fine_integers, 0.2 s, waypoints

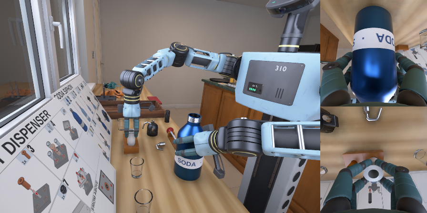R 589 -205 937, 0 0 -100, 25 97 0, 5, tips 19 -11 129, 19 10 130, -19 10 130, -19 -10 130. L 441 0 970, -6 -82 -57, 100 -8 1, 87, tips 19 52 131, 19 -52 132, -19 -53 132, -19 54 132. Base. Camera 758 378 1253, -43 -85 -31, -90 43 7
58857,-20500,93713,4005,31130,10,459,1907,-1059,12931,1857,1020,12953,-1857,975,12950,-1857,-1047,12952,44145,4,96988,17204,15736,-8920,8717,1853,5175,13134,1857,-5162,13213,-1857,-5266,13173,-1857,5354,13156,0,0,0

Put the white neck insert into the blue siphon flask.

58175,-19594,98245,2787,31353,-48,0,1859,-420,12664,1857,-118,12486,-1857,-140,12480,-1857,129,12466,44157,-8,96856,17189,15751,-8912,7260,1856,4305,13221,1857,-3778,13309,-1857,-3695,13320,-1857,3692,13319,-8,25,0
